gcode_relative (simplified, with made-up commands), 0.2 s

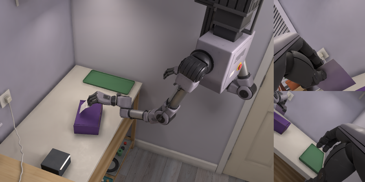R 337 -162 203, 46 25 -85, 73 43 53, 72, tips 15 3 125, 24 90 126, 5 91 126, -15 91 122, -37 90 109. L 603 332 176, 66 49 -57, -44 -37 -82, 0, tips 15 -38 124, 21 -50 125, 5 -51 125, -11 -47 121, -28 -48 109. Base. Camera -377 1254 1380, 44 -63 -64, -79 -61 7

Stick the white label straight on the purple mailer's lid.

T1 G91 G1 X0.4 Y0.0 Z0.0 A0.0 B0.0 C0.0 S72.4
